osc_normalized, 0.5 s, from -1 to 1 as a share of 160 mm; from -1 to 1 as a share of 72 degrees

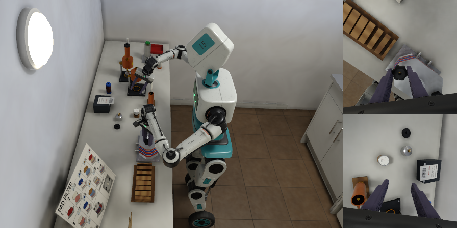R 508 -302 203, 40 -5 -92, 90 -17 40, 60. L 419 146 163, 0 0 -100, 70 -71 0, 37. Base. Camera 416 1392 1553, -7 -73 -68, -100 3 7

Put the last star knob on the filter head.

[0.000, 0.000, 0.000, 0.000, 0.000, 0.000, 0.06, -0.030, -0.035, -0.061, 0.000, 0.000, 0.000, 0.58, 0.000, 0.000, 0.000]
